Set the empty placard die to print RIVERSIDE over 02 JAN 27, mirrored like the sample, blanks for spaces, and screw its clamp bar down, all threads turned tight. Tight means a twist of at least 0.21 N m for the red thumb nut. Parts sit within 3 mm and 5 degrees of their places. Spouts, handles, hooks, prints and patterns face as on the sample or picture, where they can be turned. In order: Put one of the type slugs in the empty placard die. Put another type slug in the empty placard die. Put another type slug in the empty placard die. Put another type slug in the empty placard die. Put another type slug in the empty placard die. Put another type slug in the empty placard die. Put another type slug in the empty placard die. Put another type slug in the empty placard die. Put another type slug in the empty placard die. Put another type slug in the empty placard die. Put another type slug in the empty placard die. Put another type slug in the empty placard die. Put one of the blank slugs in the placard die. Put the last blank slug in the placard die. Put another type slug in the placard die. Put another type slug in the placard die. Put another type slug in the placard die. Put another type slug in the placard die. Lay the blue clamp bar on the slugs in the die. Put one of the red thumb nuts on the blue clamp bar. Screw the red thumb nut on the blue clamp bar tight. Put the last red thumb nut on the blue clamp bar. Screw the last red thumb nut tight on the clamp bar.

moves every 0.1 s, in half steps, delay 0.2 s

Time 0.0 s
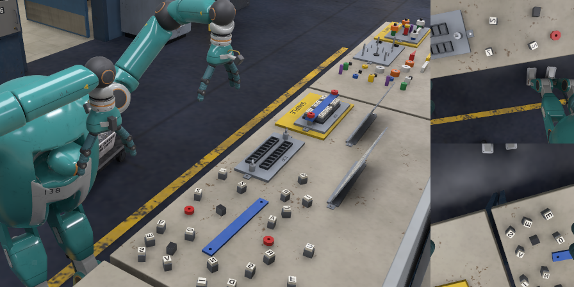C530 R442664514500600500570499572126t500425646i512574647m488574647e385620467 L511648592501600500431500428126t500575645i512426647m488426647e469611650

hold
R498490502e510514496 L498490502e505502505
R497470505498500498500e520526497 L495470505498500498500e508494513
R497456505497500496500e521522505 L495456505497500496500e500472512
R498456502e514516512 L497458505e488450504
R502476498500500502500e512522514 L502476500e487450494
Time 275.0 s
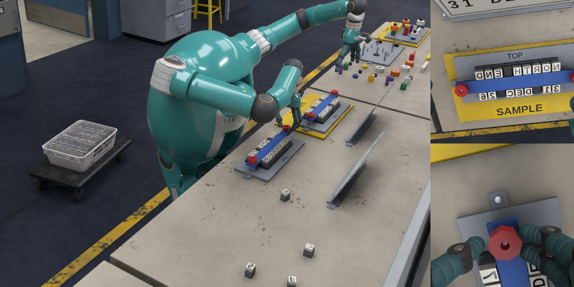C530 R579717668501600500582499443033t500475645i512524646m488524647e547668601 L642672723500600500435500424126t500575645i512426647m488426647e600645776

R500500498498390500500
R500500498500388500500
R500500498500388500500
R502500498498388500500
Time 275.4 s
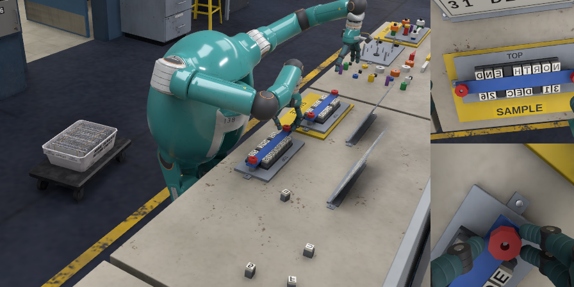C530 R579717668501600500597499523033t500475645i512524646m488524647e547665600 L642672723500600500435500424126t500575645i512426647m488426647e600645776

R502500498498388500500
R502500500500388500500
R502500500500388500500
R502500500498388500500e502484500
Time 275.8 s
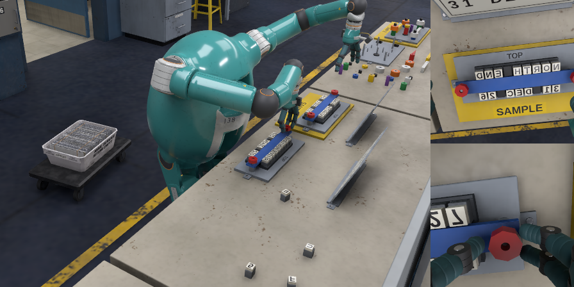C530 R579717668501600500548500588033t500475645i512524646m488524647e548662600 L642672723500600500435500424126t500575645i512426647m488426647e600645776

R502500500498388500500
R502500500498388500500
R502500500498388500500
R502500502500390500500
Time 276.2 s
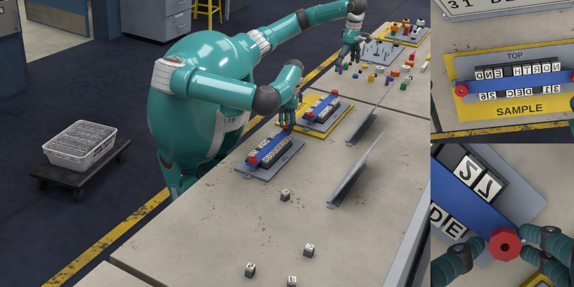C530 R580717668501600500468500595033t500475645i512524646m488524647e548660599 L642672723500600500435500424126t500575645i512426647m488426647e600646776

R502500502500390500500
R500500502498388500500
R500500502498388500500
R500500502498388500500
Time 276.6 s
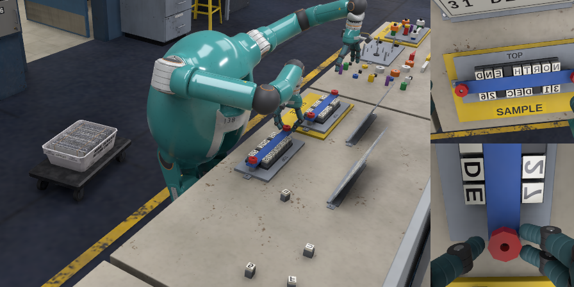C530 R580717668501600501408501540033t500475645i512524646m488524647e548659599 L642672723500600500435500424126t500575645i512426647m488426647e600646776

R500500502498392500500
R500500502500406500500
R500500502500428500500t500504500i500496500m500496500
R500500500500460500500t500505500m500495500
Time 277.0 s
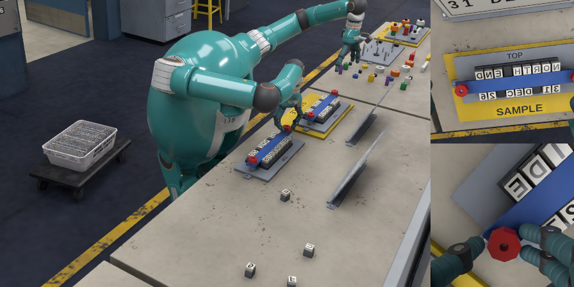C530 R580717668501600500408501462033t500475645i512524646m488524647e548658600 L642672723500600500435500424126t500575645i512426647m488426647e600646776

R500500500500486500500t500505500i500496500m500495500
Rt500505500i500495500m500499500
R500500500t500501500i500499500m500499500
Rt500505498i500497499m500495498
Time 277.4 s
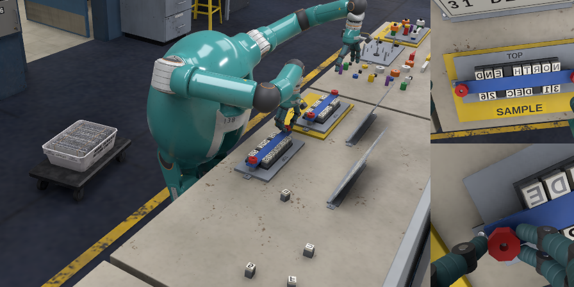C530 R580717668501600501421501439025t500479646i512520647m488521647e548657600 L642672723500600500435500424126t500575645i512426647m488426647e600646776

Rt500509497i500494498m500492498
R500500500500504500500t500509497
R500500500500528500500t500509497i500493498m500492498e500492502
R500500500500556500500
R500500500500582500500
R500500500502602500500
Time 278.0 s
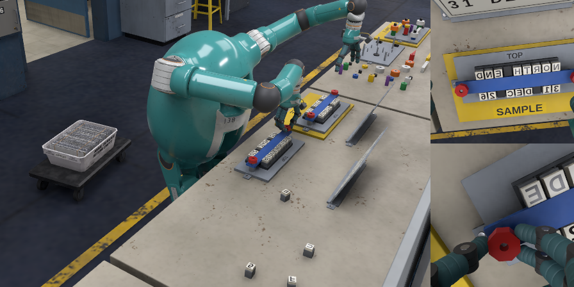C530 R580717668501600500416501446023t500480645i512520646m488520647e548657600 L642672723500600500435500424126t500575645i512426647m488426647e600645776

R500500500502610500500
R500500500502612502500
R500500500502612502500e500502500
R500500500500612500500t500510497
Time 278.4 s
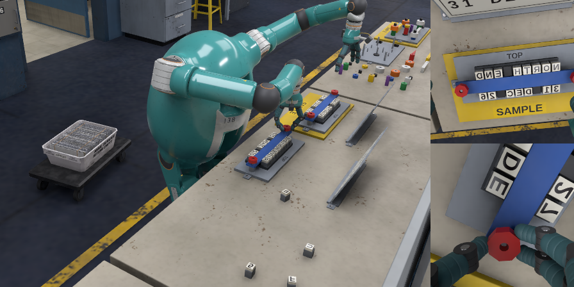C530 R580717668501600500401501513022t500480645i512519646m488520647e548658600 L642672723500600500435500424126t500575645i512426647m488426647e600645776

R500500500500612500500t500511496i500492497m500491497
R500500500502612500500t500512495i500491497m500490497
R500500502502612500500t500513495
R500500502502612500500
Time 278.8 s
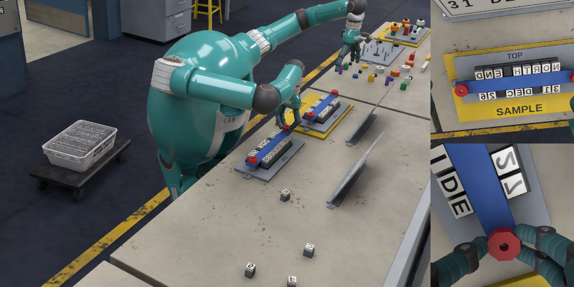C530 R580717668501600500443500582022t500480645i512519646m488520647e548659600 L641672723500600500435500424126t500575645i512426647m488426647e600645777

R500500502502612500500i500491497
R500500502500610500500e500502502
R500500502500612500500
R502500502502612500500
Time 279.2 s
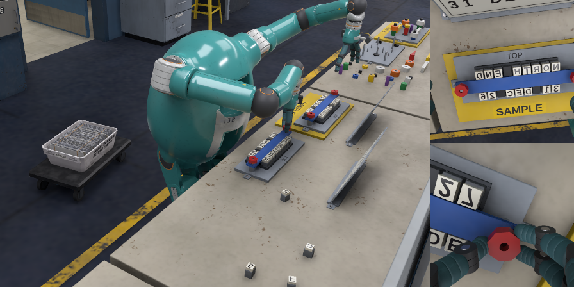C530 R580717668501600501523499597022t500481645i512519646m488519646e547662599 L641672723500600500435500424126t500575645i512426647m488426647e600645777

R502500502502612500500
R502500502502612500500
R502500502502612500500
R502500502502612500500e500506502
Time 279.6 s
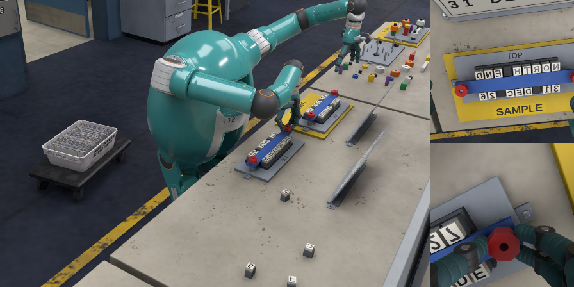C530 R579717668501600501587499549022t500480645i512519646m488519646e547663600 L641672723500600500435500424126t500575645i512426647m488426647e600645777

R502500502500612500500
R502500502500612500500
R502500500502612500500
R502500500502612500500t500511496i500492498m500491497
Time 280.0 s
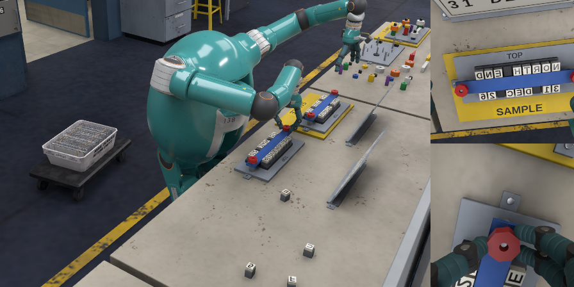C530 R579717668501600500595499469022t500480645i512519646m488519646e547666600 L641672723500600500435500424126t500575645i512426647m488426647e600645776

R502500500500612500500t500513495i500491497
R502500500500608500500t500509497i500494498m500493498
R502500500500594500500e499510504
R502500500500572500500t500507498i500496499m500495499
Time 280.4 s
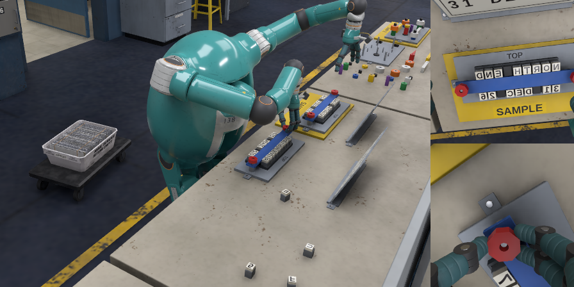C530 R580717669501600500541500409022t500480645i512519646m488519646e547670601 L642672723500600500435500424126t500575645i512426647m488426647e600645777

R502500500500542500500t500502499i500498499m500498499
Rt500499500i500501500m500501500
R500500500t500498500i500502500m500502500
Rt500497500i500503500m500503500
